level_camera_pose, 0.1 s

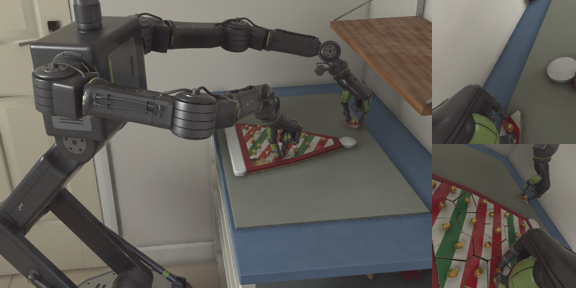R 150 717 1390, 1 100 0, 73 -1 69, 1, tips 15 34 124, 16 56 126, 7 45 63, -10 43 56, -22 42 51. L 402 724 1609, -1 100 0, -82 0 57, 12, tips 15 -28 125, 15 -66 126, 6 -44 74, -10 -40 66, -21 -39 60. Base. Camera 757, -2 44 90, 100 4 0
R538679597501600500573499569001t500500500i500500500m500500500r500500500l500500500 L600681652499600500418500557012t500500500i500500500m500500500r500500500l500500500 B500500500

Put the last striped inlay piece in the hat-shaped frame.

R537680597501600500573499568000t502513496i503487495l501499500 L600681652499600500418500557013i499500500
